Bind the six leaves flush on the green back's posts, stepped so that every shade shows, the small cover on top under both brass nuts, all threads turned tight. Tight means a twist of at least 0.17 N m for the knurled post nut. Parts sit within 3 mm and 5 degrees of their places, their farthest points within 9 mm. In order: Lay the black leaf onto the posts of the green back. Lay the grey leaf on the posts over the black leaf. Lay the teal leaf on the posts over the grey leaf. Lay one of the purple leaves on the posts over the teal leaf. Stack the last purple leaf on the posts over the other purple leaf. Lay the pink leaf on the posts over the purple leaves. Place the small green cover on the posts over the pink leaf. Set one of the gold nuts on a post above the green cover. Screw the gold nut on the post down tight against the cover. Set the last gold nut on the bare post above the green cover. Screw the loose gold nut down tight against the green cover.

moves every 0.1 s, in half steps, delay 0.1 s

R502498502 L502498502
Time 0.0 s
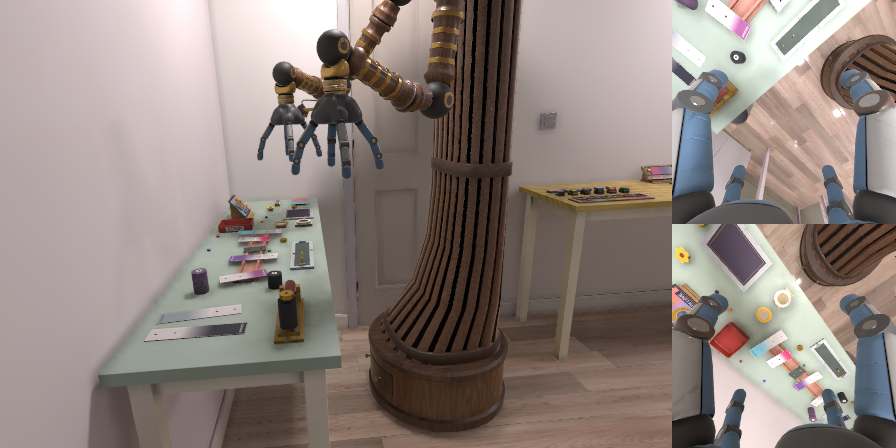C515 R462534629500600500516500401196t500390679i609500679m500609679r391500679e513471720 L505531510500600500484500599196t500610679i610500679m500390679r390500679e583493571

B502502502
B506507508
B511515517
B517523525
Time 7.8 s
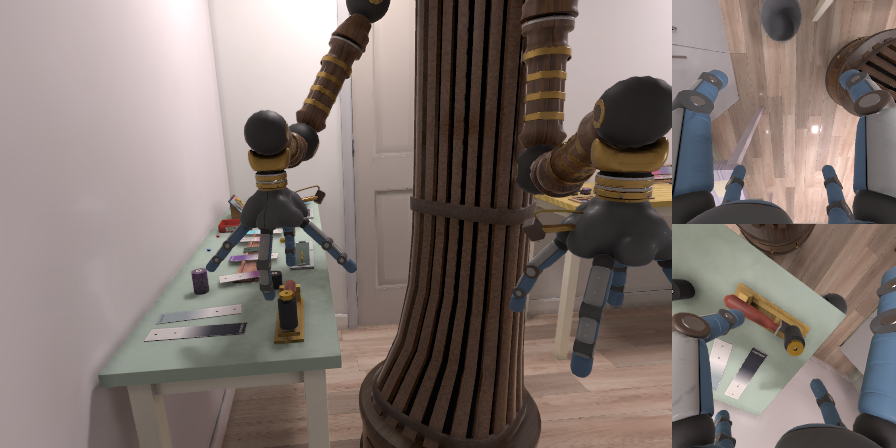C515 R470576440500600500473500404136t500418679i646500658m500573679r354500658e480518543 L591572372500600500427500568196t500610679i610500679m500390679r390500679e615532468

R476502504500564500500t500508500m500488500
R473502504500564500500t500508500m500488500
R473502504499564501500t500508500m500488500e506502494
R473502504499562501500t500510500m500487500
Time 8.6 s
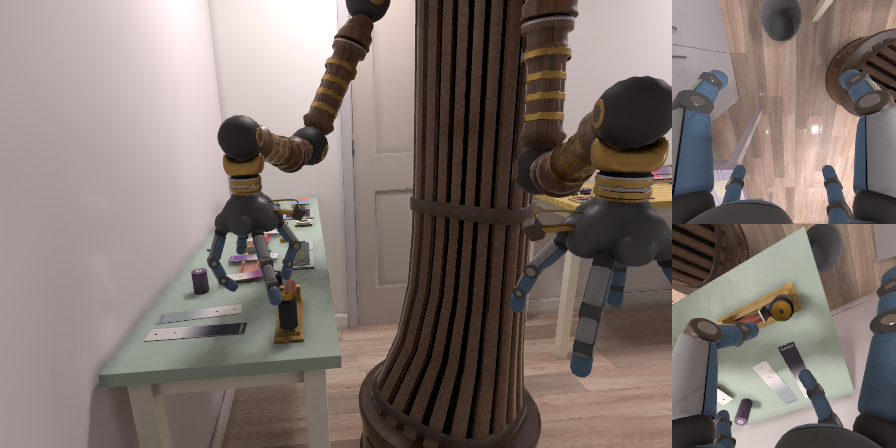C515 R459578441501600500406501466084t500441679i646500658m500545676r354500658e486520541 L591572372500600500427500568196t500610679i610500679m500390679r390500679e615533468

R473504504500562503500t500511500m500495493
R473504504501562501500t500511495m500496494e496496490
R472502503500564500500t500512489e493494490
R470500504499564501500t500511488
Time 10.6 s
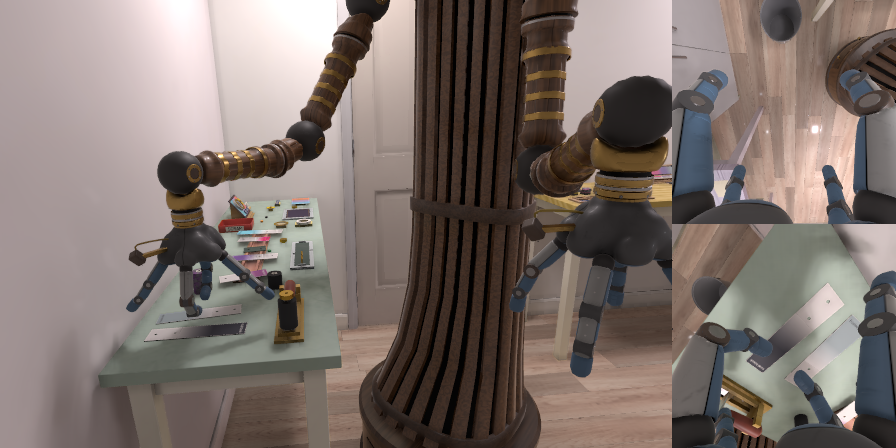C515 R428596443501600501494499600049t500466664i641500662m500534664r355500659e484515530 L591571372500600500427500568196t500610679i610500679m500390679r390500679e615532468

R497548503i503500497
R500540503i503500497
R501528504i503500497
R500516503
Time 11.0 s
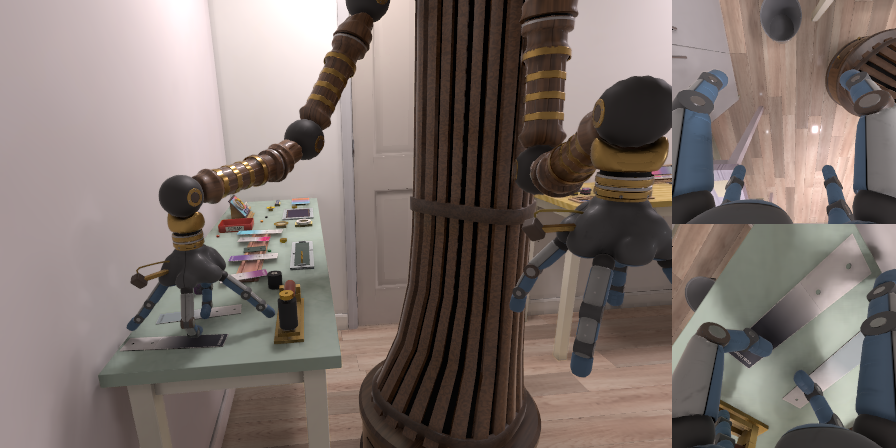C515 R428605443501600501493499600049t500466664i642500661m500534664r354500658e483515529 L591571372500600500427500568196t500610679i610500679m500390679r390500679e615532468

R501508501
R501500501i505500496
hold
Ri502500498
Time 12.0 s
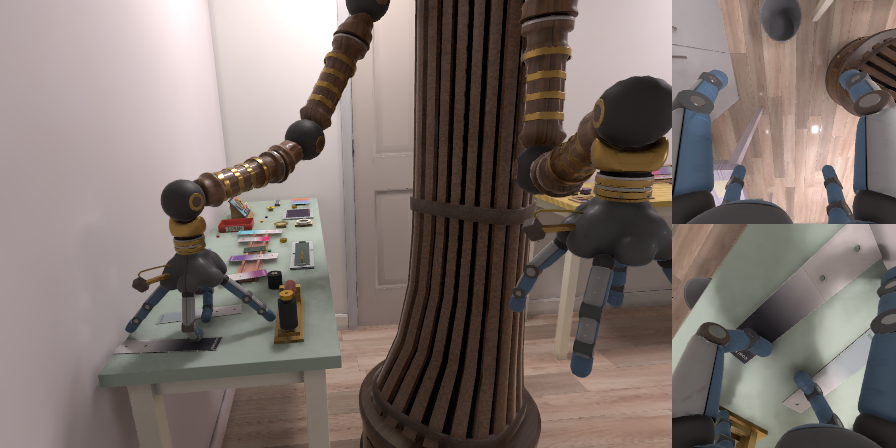C515 R428606443500600500493500600049t500466664i646500658m500534664r354500658e484515529 L591571372500600500427500568196t500610679i610500679m500390679r390500679e615532468

hold
R501490501
R500476503
R500458503
R503442503
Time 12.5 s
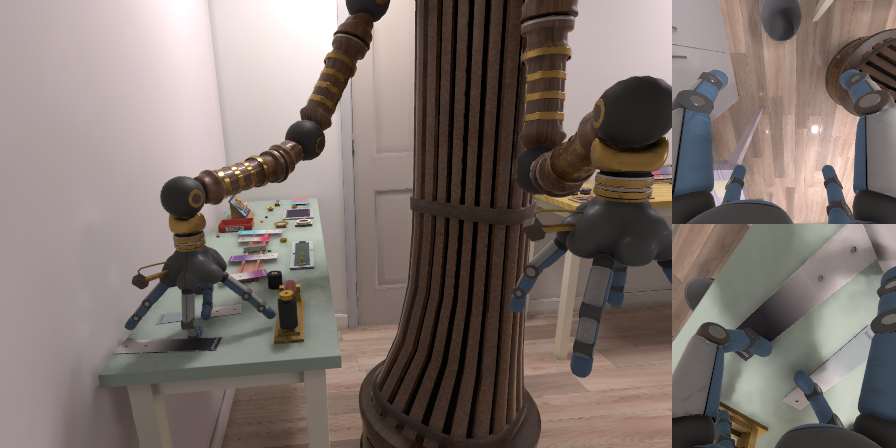C515 R428603443500600500493500600049t500466664i646500658m500534664r354500658e484516530 L591571372500600500427500568196t500610679i610500679m500390679r390500679e615532468

R510436499500494500500e491498506
R518438493500486500500
R530454485501476499500
R540472478501464499500
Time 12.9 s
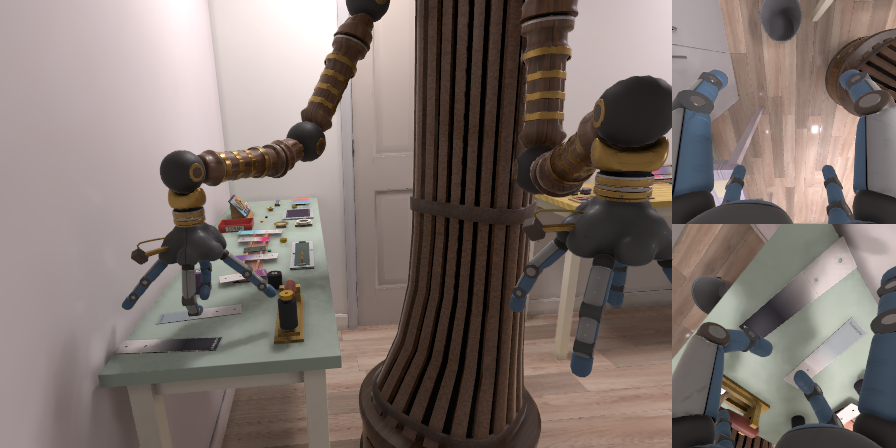C515 R430591442500600500488500599049t500466664i646500658m500534664r354500658e484517532 L591571372500600500427500568196t500610679i610500679m500390679r390500679e615532468

R536490471500454500500
R521504465500448500500
R492520460500448500500
R465532459500450500500
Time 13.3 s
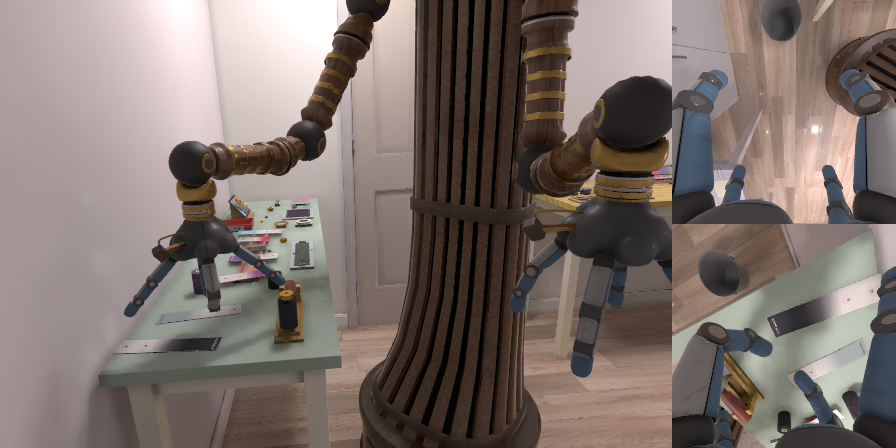C515 R436589434500600500451500587049t500466664i646500658m500534664r354500658e482513526 L591571372500600500427500568196t500610679i610500679m500390679r390500679e615532468

R452538466499456499500
R446542471499464499500
R452542477497472500500
R465540484496480501500
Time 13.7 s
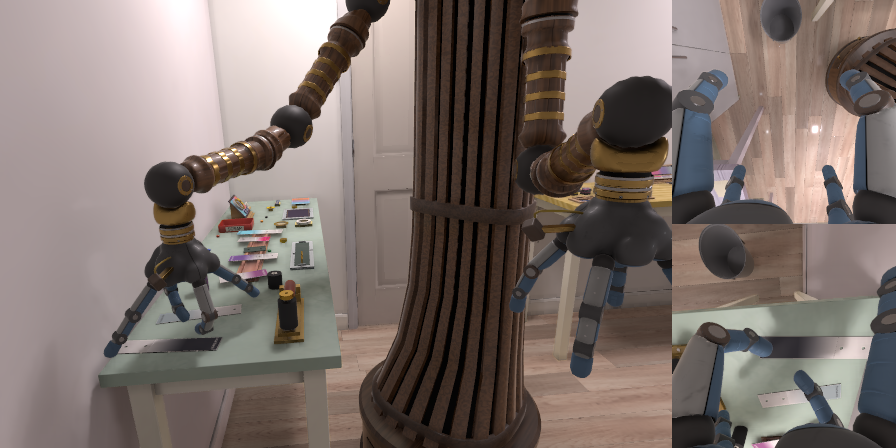C515 R426598426501600501426499568049t500466664i646500658m500534664r354500658e474500513 L591571372500600500427500568196t500610679i610500679m500390679r390500679e615532468

R480532494497490503500
R493520501
R499510504
hold
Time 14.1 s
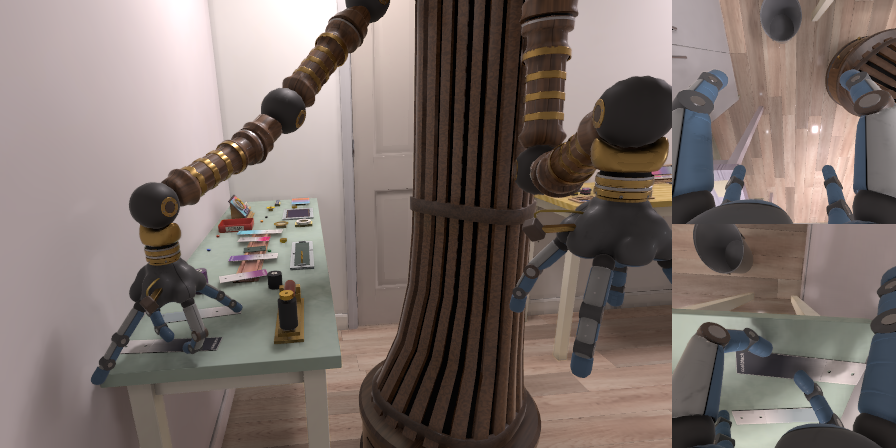C515 R422605424500600500422500562049t500466664i646500658m500534664r354500658e473495507 L591571372500600500427500568196t500610679i610500679m500390679r390500679e615532469

R501498504
hold
hold
hold
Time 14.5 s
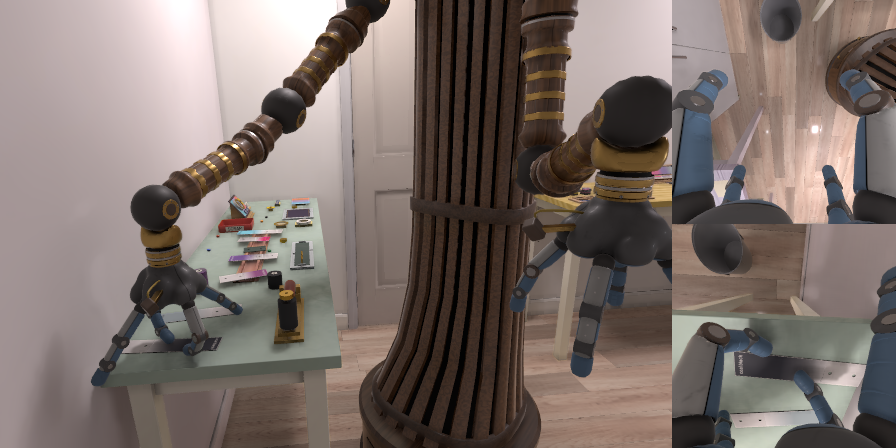C515 R422605424499600500422500562049t500466664i646500658m500534664r354500658e473495507 L591571372500600500427500568196t500610679i610500679m500390679r390500679e615532469

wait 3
R501504504
R501510504
R503508503
hold
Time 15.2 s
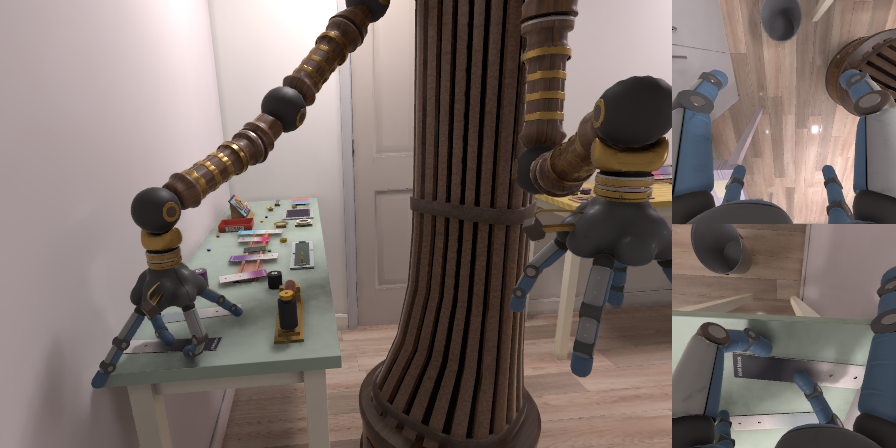C515 R421607424500600500422500562049t500466664i646500658m500534663r354500658e474494505 L591571372500600500427500568196t500610679i610500679m500390679r390500679e615532469

R506500503
R508500503499498499500
R514500500m500501501
R520500497
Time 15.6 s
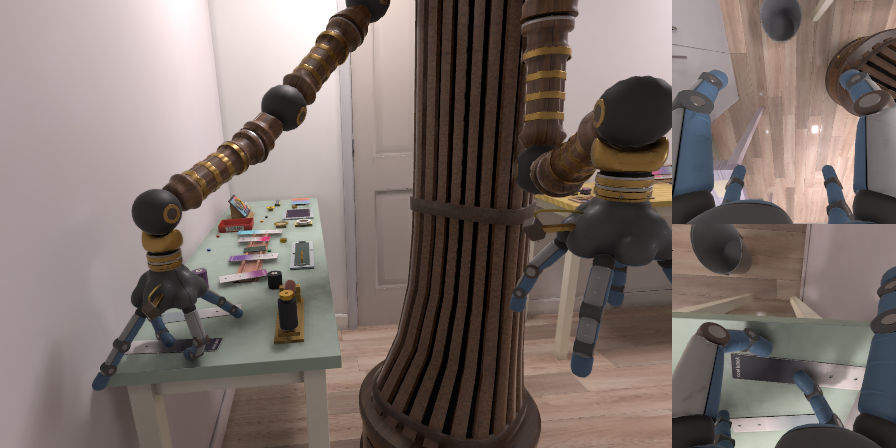C515 R422607424500600500421500562048t500466664i646500658m500533663r354500658e474494505 L591571372500600500427500568196t500610679i610500679m500390679r390500679e615532469

R524500496
R525500494m500502502
R527500493
R527500493
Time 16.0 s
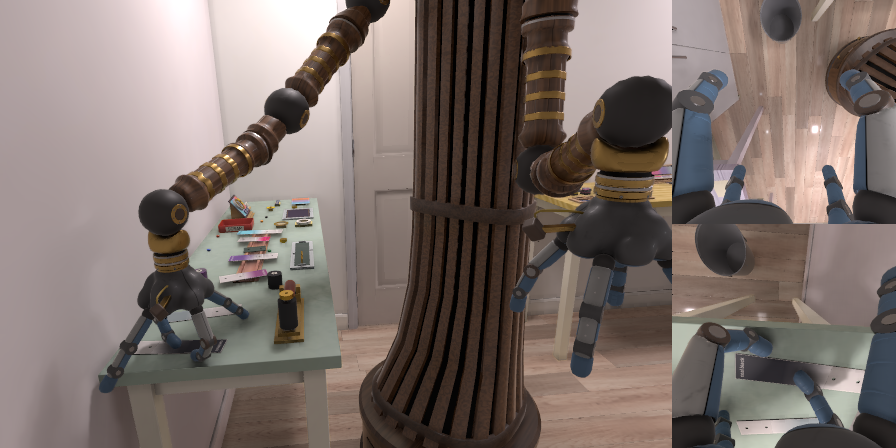C515 R427607422500600500421500562049t500465664i646500658m500534663r354500658e476496506 L591571372500600500427500568196t500610679i610500679m500390679r390500679e615532468

R527500493
R527500493
R527502493
R527502493m499502502
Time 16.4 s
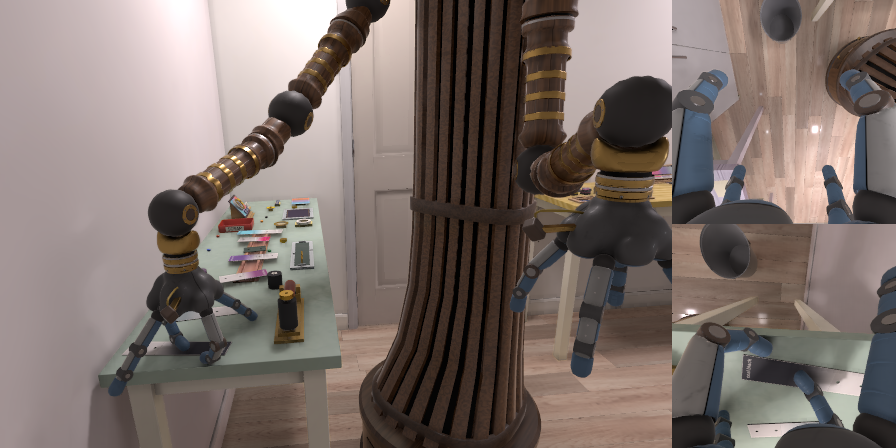C515 R432607419500600500421500562049t500465664i646500658m500534663r354500658e478498505 L591571372500600500427500568196t500610679i610500679m500390679r390500679e615532468

R525502494
R521502496
R516500499
R510500501
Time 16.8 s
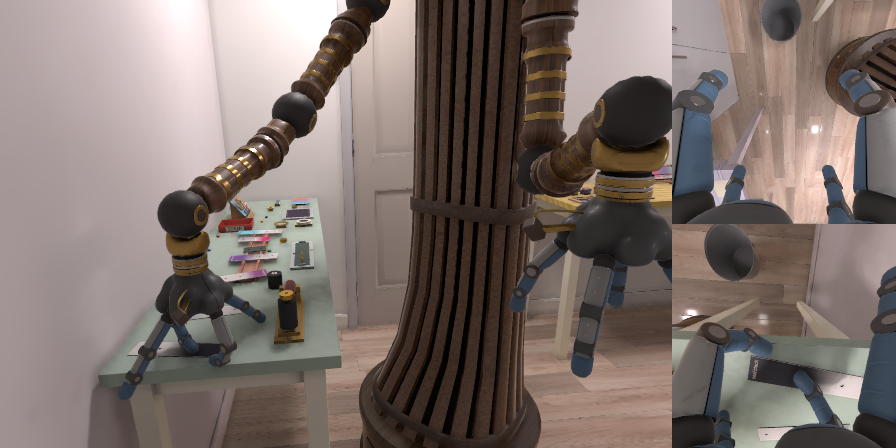C515 R437607417499600500421500562049t500466664i646500658m500534663r354500658e480499505 L591571372500600500427500568196t500610679i610500679m500390679r390500679e615532468

R506502503m500503502
hold
hold
R501494504m501502503
R501486504500500500500e491498503
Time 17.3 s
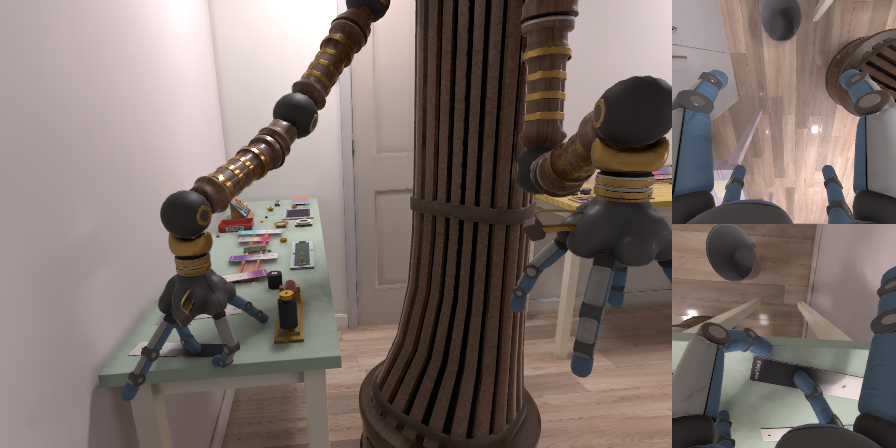C515 R437607417500600500421500562049t500466664i646500658m500534663r354500658e480499505 L591571372500600500427500568196t500610679i610500679m500390679r390500679e615532468

R501480504
R500474506m500499499
R500456506500506500500m500498498
R499438507500514500500
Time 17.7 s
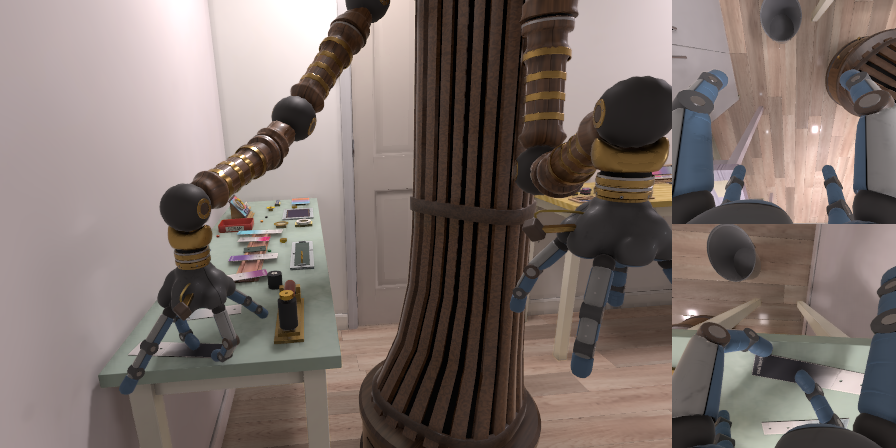C515 R437602417499600500422499562051t500466664i646500658m500536665r354500658e479502510 L591571372500600500427500568196t500610679i610500679m500390679r390500679e615533468

R496422507500528500500
R493414510501540499500
R490414510501550499500
R489422511501556499500e490494504
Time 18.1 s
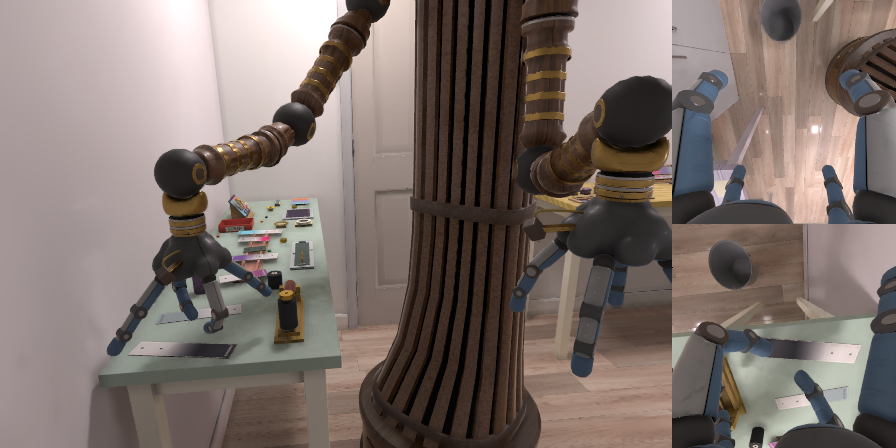C515 R436587418499600500435500576050t500466664i646500658m500535664r354500658e478504514 L591571372500600500427500568196t500610679i610500679m500390679r390500679e615533468

R490446513501560499500
R489474514501560499500
R491508514500558500500
R490534513500554500500
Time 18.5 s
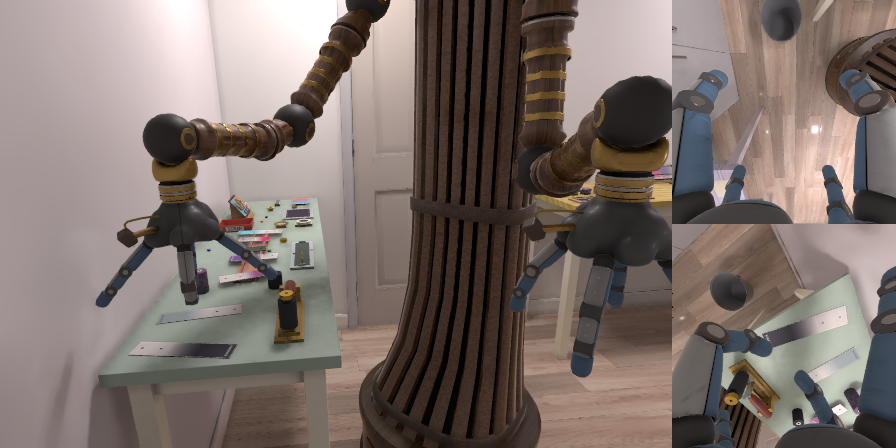C515 R434576421500600500481500598050t500466664i646500658m500535664r354500658e479506516 L591571372500600500427500568196t500610679i610500679m500390679r390500679e615533468

R490550513500542500500
R490554510500530500500
R490556513500518500500
R490554513499508501500
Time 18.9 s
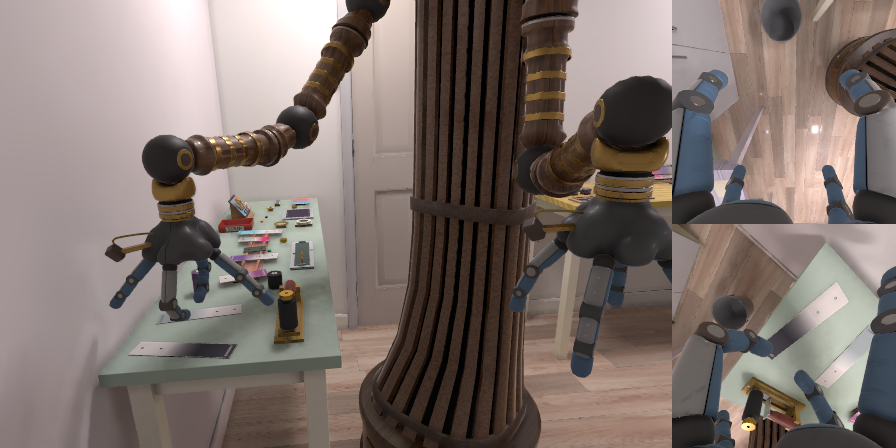C515 R431588423501600501511499599050t500466664i646500658m500535664r354500658e480506514 L591571372500600500427500568196t500610679i610500679m500390679r390500679e615533468

R491554514
R493554513
R496548507
R499540504
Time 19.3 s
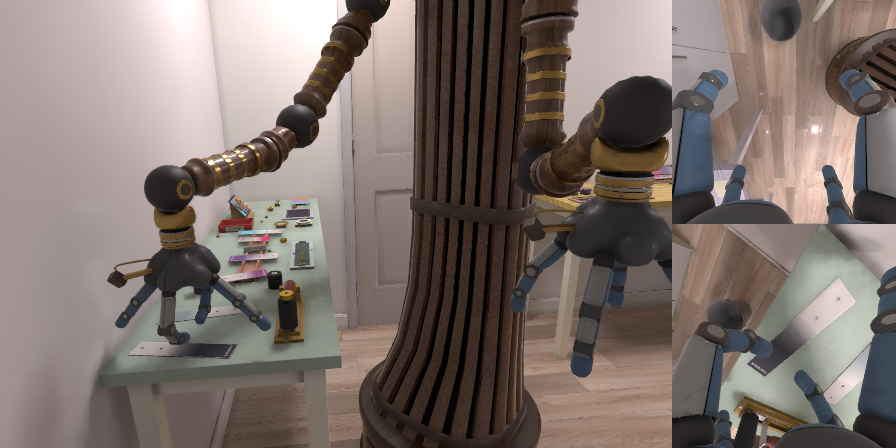C515 R429600425501600500513500599050t500466664i646500658m500535664r354500658e480504512 L591571372500600500427500568196t500610679i610500679m500390679r390500679e615533468

R499528504
R501516504
R501506504
hold
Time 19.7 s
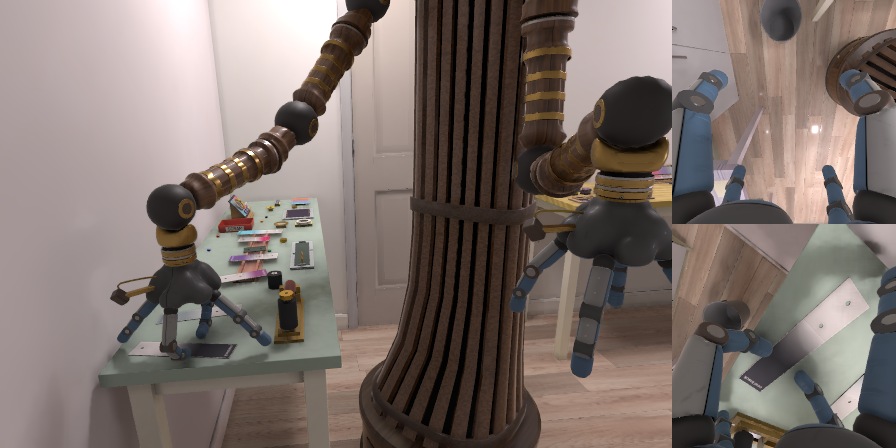C515 R429606425500600500513500599050t500466664i646500658m500535664r354500658e480503511 L591572372500600500427500568196t500610679i610500679m500390679r390500679e615533468

hold
hold
R500504503t500505499m500495499
R500510503t500510499
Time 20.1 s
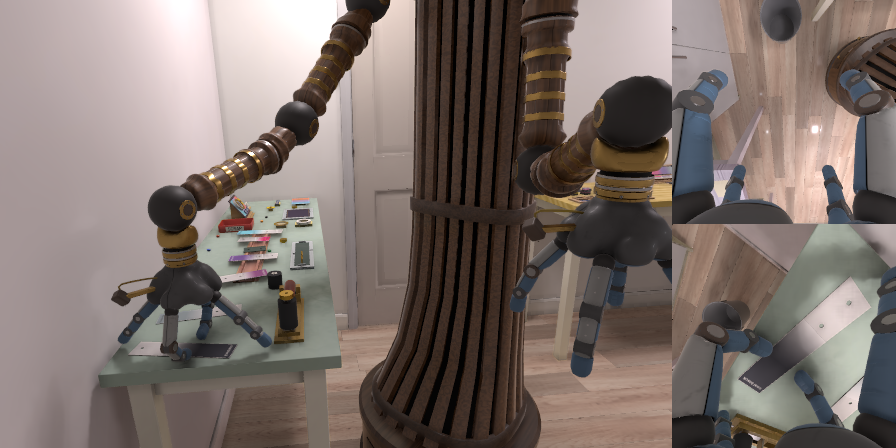C515 R429607425500600500512500599048t500467663i646500658m500534664r354500658e480503510 L591571372500600500427500568196t500610679i610500679m500390679r390500679e615533468

R500506503
Rt500505500m500495500
Rt500494501m500497499
Rt500495499i495500504m500495497r506500505
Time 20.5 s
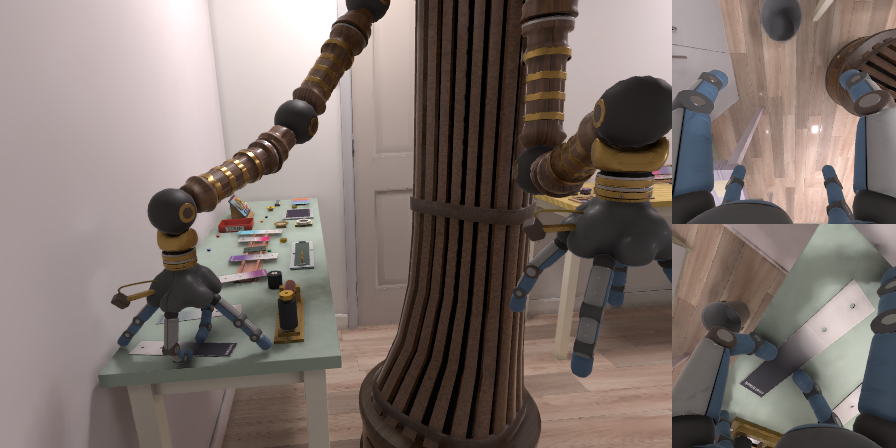C515 R429607425500600500512500599039t500472664i646500658m500530664r354500658e480502510 L591571372500600500427500568196t500610679i610500679m500390679r390500679e615533468

Ri493500506r508500506
Rt500503498i492500506m500493498r508500506
Ri492500506m500494499r508500506
Ri492500506r506500505
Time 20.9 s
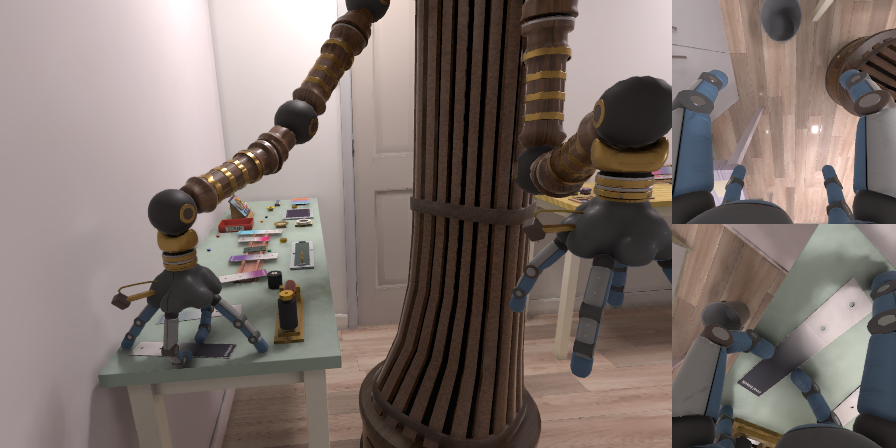C515 R429608425500600500512500599039t500469663i638500664m500527663r362500664e480503510 L591571372500600500427500568196t500610679i610500679m500390679r390500679e615533468

Ri492500506m500495498r506500505
Rt500503499i492500505r508500505
Ri494500504r506500504e506492486
Rr505500503
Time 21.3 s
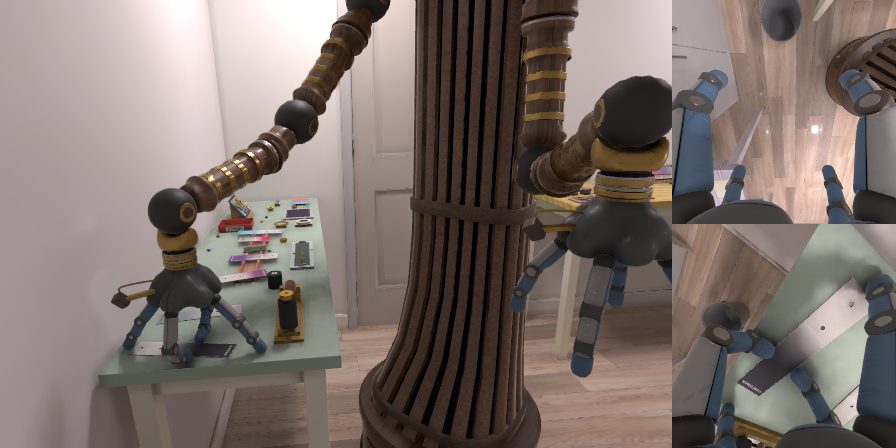C515 R429607425500600500512500599039t500469663i635500666m500527664r365500666e480503510 L591571372500600500427500568196t500610679i610500679m500390679r390500679e615533468

Ri497500502m500496498r502500502e514494480
Ri498500501r501500501
Ri499500501e514494480
Rt500502499i499500501r500499500e516494479
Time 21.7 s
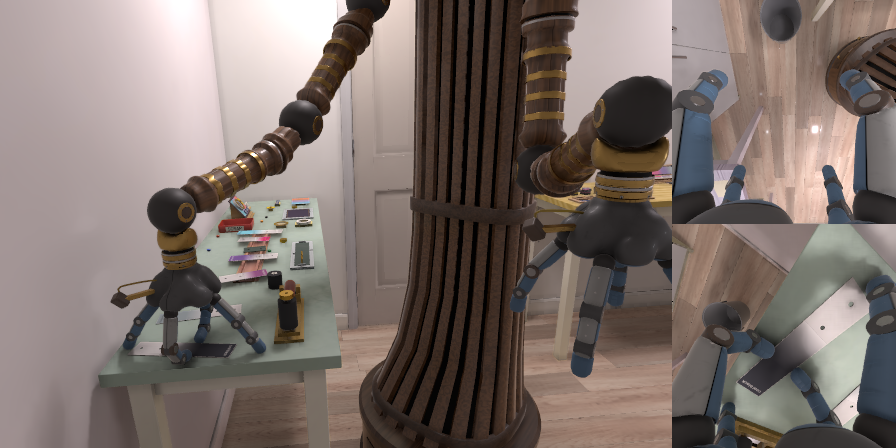C515 R428607425500600500513500599039t500469664i635500666m500527664r365500666e484503507 L591571372500600500427500568196t500610679i610500679m500390679r390500679e615532468

Re514494480
Ri500499500e511492480
Rr499500499e510490479
hold
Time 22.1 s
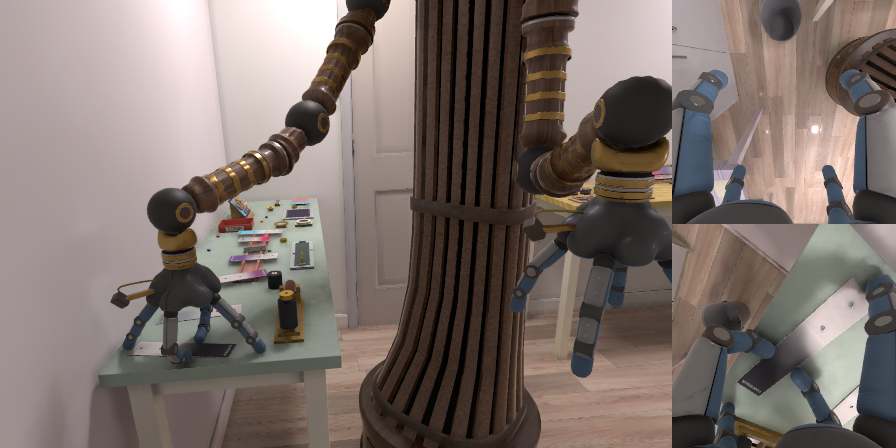C515 R429607425500600500513500599039t500469664i636500666m500527664r365500666e488503505 L591571372500600500427500568196t500610679i610500679m500390679r390500679e615532468

Re509490480
Re511488477
Re510488479
Re507486479
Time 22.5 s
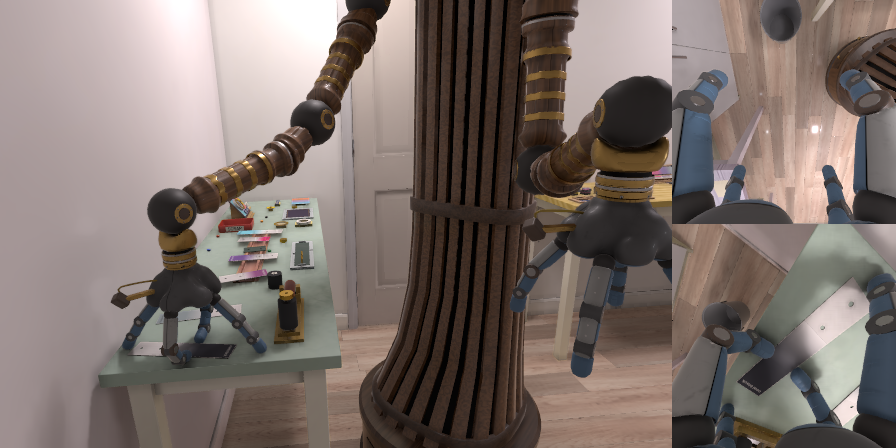C515 R429608425500600500513500599039t500469664i637500665m500527663r364500665e492503502 L591571372500600500427500568196t500610679i610500679m500390679r390500679e615532468

hold
Re503484480
Re507484476
Re506484477
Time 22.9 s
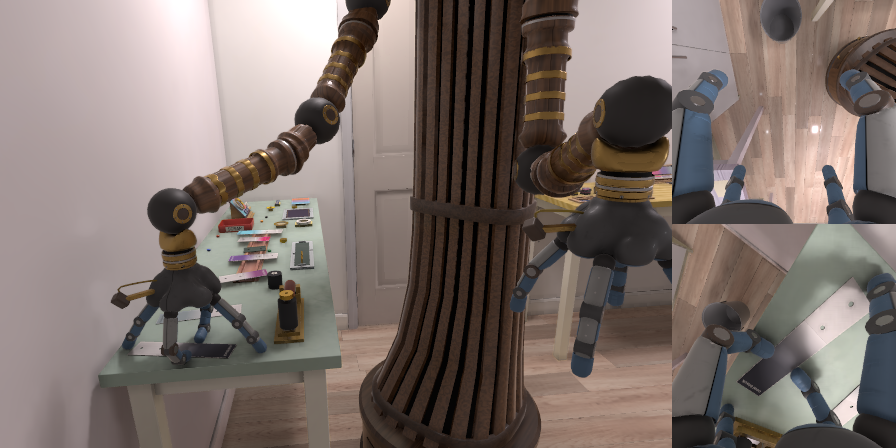C515 R429608425500600500513500599039t500469664i637500665m500527663r363500665e495502499 L591571372500600500427500568196t500610679i610500679m500390679r390500679e615532468

hold
R501498504e500486486
R501492504
R503484503
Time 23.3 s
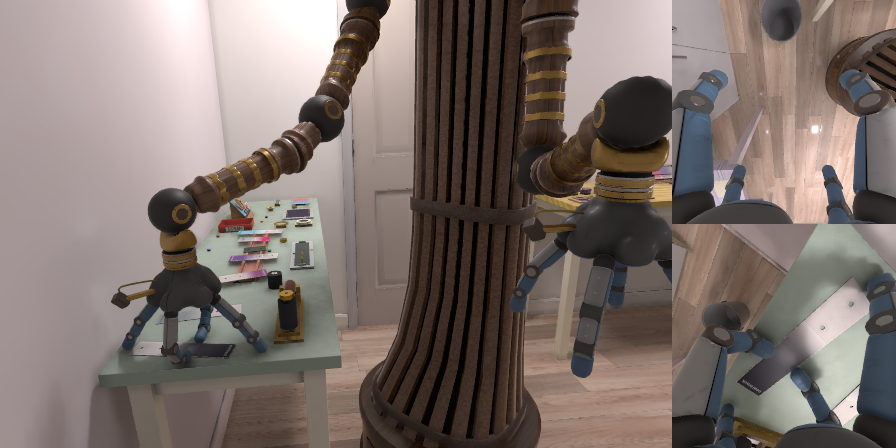C515 R429607425500600500513500599039t500469664i636499665m500527664r363500665e497501497 L591572372500600500427500568196t500610679i610500679m500390679r390500679e615532468

R503478503
R500462503
R501444504
R503428511500498500500i501501500
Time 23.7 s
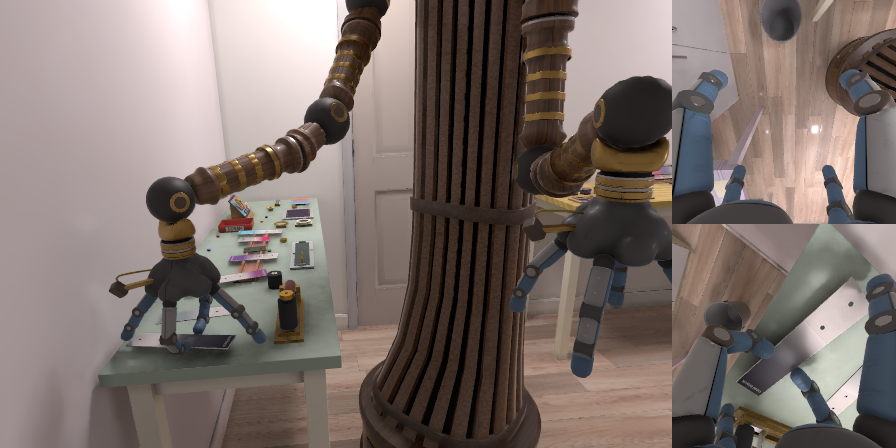C515 R429599425500600499512501599039t500469664i636499666m500527663r363500665e501503497 L591571372500600500427500568196t500610679i610500679m500390679r390500679e615532468

R506418523500494500500
R511418542501484499500
R519430568501474499500i503500497
R524452589501468499500
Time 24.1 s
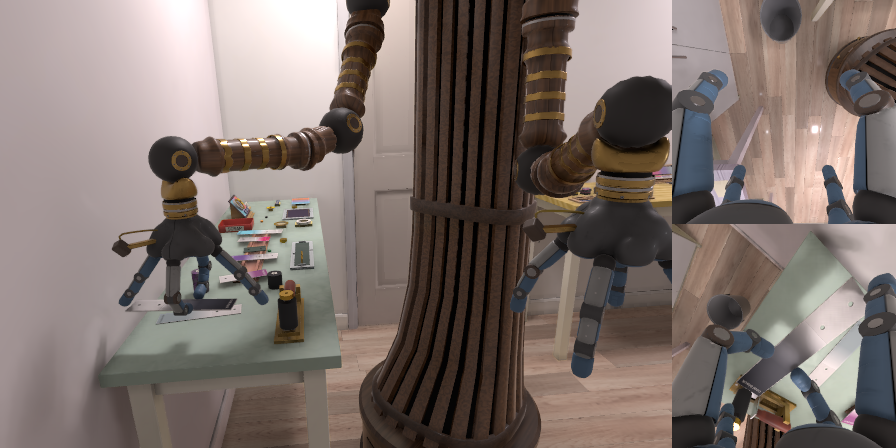C515 R431582434499600499501501600039t500469664i637500665m500527663r364500665e510512504 L591572372500600501427500568196t500610679i610500679m500390679r390500679e615532468

R528472605501462499500
R529488612503458497500
R529498615503458497500
R530502613503460497500
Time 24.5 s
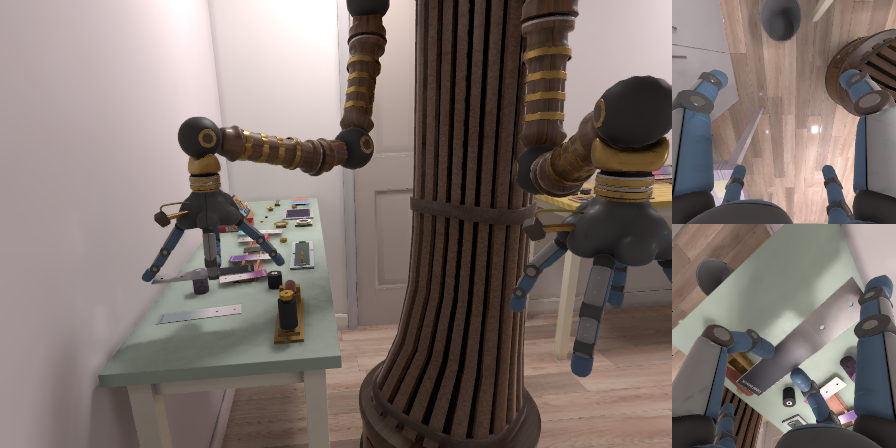C515 R438577457499600499470501595039t500469664i635500667m500527663r364500665e517524524 L591571372500600501427500568196t500610679i610500679m500390679r390500679e615532468

R530502613501460499500
R530502613501458499500
R530504613503458497500
R530502613503458497500
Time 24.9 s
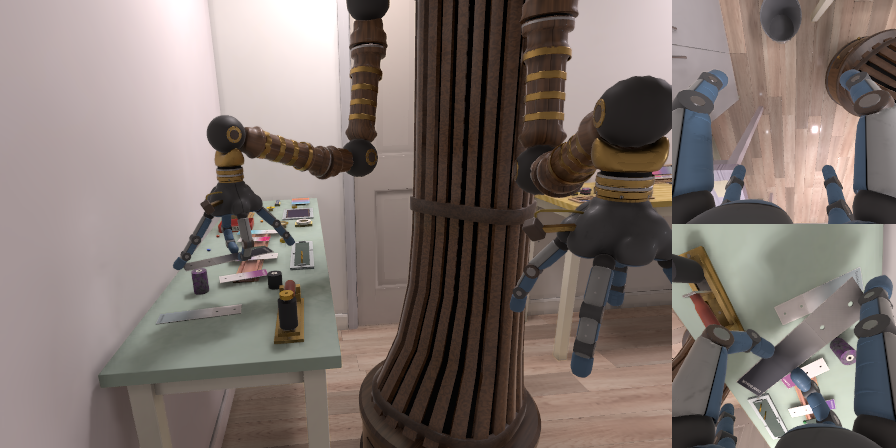C515 R444578481499600500442500581039t500469664i635500667m500527663r364500665e522532548 L591571372500600501427500568196t500610679i610500679m500390679r390500679e615532468

R529502612500458497500
R529502612500458497500
R530502613501460499500
R530502613501460499500
